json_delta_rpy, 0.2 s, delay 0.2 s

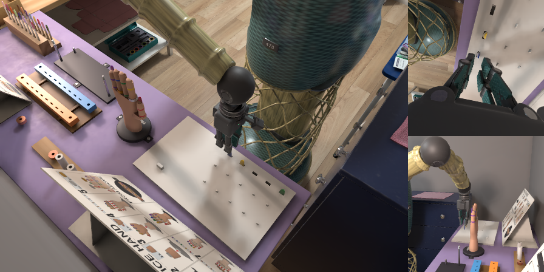R 526 103 886, -1 0 -100, 100 3 -1, 18. Camera 952 375 1628, -44 -37 -82, -67 74 2

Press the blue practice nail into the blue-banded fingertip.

{"arm": {"position": {"x": 0.1, "y": -0.1, "z": -0.3}}}
